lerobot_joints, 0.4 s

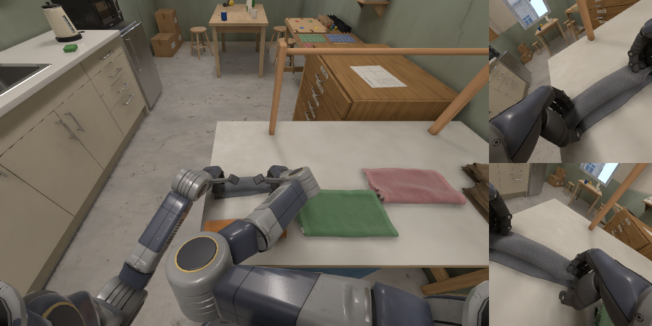R joints -66 72 108 101 -29 -55 -55, 517 -95 831, 5 16 -99, 100 0 6, 42, tips 15 18 124, 21 75 125, 4 75 126, -12 76 121, -28 78 109. L joints 31 22 -56 101 6 -74 33, 513 88 832, 5 -16 -99, -100 -1 -5, 43, tips 15 -18 124, 21 -76 125, 4 -75 125, -12 -76 122, -28 -78 109. Torso joints 556. Base. Head 0 48. Camera 112 1 1416, 67 0 -74, 0 -100 0
{"right_j1.pos": -66.1, "right_j2.pos": 72.5, "right_j3.pos": 108.5, "right_j4.pos": 101.1, "right_j5.pos": -29.4, "right_j6.pos": -54.8, "right_j7.pos": -54.8, "right_grip.pos": 44, "right_thumb_x.pos": 15.3, "right_thumb_y.pos": 18.0, "right_thumb_z.pos": 124.1, "right_index_x.pos": 21.0, "right_index_y.pos": 74.8, "right_index_z.pos": 125.3, "right_middle_x.pos": 3.7, "right_middle_y.pos": 75.1, "right_middle_z.pos": 125.6, "right_ring_x.pos": -12.4, "right_ring_y.pos": 75.9, "right_ring_z.pos": 121.5, "right_little_x.pos": -27.7, "right_little_y.pos": 77.8, "right_little_z.pos": 109.0, "left_j1.pos": 31.0, "left_j2.pos": 22.2, "left_j3.pos": -55.9, "left_j4.pos": 101.4, "left_j5.pos": 6.1, "left_j6.pos": -74.3, "left_j7.pos": 33.4, "left_grip.pos": 44, "left_thumb_x.pos": 15.3, "left_thumb_y.pos": -17.8, "left_thumb_z.pos": 124.2, "left_index_x.pos": 21.3, "left_index_y.pos": -75.7, "left_index_z.pos": 125.2, "left_middle_x.pos": 3.8, "left_middle_y.pos": -75.4, "left_middle_z.pos": 125.1, "left_ring_x.pos": -12.5, "left_ring_y.pos": -75.9, "left_ring_z.pos": 121.6, "left_little_x.pos": -27.5, "left_little_y.pos": -77.9, "left_little_z.pos": 109.3, "t1.pos": 556.3, "forward.pos": 0.0, "left.pos": 0.0, "turn_left.pos": 0.0, "pan.pos": 0.0, "tilt.pos": 48.0}

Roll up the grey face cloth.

{"right_j1.pos": -64.0, "right_j2.pos": 74.6, "right_j3.pos": 106.7, "right_j4.pos": 100.2, "right_j5.pos": -34.9, "right_j6.pos": -57.0, "right_j7.pos": -53.1, "right_grip.pos": 36, "right_thumb_x.pos": 15.3, "right_thumb_y.pos": 19.1, "right_thumb_z.pos": 124.1, "right_index_x.pos": 21.0, "right_index_y.pos": 73.8, "right_index_z.pos": 125.2, "right_middle_x.pos": 3.6, "right_middle_y.pos": 74.1, "right_middle_z.pos": 125.6, "right_ring_x.pos": -12.4, "right_ring_y.pos": 72.2, "right_ring_z.pos": 121.5, "right_little_x.pos": -27.8, "right_little_y.pos": 74.0, "right_little_z.pos": 109.0, "left_j1.pos": 29.4, "left_j2.pos": 24.7, "left_j3.pos": -55.1, "left_j4.pos": 101.5, "left_j5.pos": 8.1, "left_j6.pos": -77.7, "left_j7.pos": 34.0, "left_grip.pos": 36, "left_thumb_x.pos": 15.3, "left_thumb_y.pos": -19.0, "left_thumb_z.pos": 124.2, "left_index_x.pos": 21.3, "left_index_y.pos": -74.7, "left_index_z.pos": 125.2, "left_middle_x.pos": 4.8, "left_middle_y.pos": -75.3, "left_middle_z.pos": 125.1, "left_ring_x.pos": -12.5, "left_ring_y.pos": -72.2, "left_ring_z.pos": 121.6, "left_little_x.pos": -27.5, "left_little_y.pos": -74.1, "left_little_z.pos": 109.3, "t1.pos": 556.3, "forward.pos": -0.1, "left.pos": 0.0, "turn_left.pos": 0.0, "pan.pos": 0.1, "tilt.pos": 48.0}
